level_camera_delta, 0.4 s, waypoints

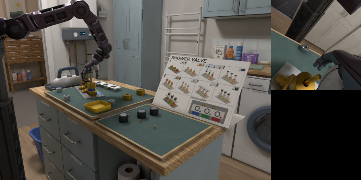R -265 253 1184, -1 100 0, -92 -1 -38, 59, tips 13 4 104, 20 75 105, 6 76 105, -8 34 55, -18 33 50. Base. Camera 372, 0 27 96, 100 0 0

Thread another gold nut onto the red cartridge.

R501481500500402499501t500500500i500500500m500500500r500500500l500499500 B500500500
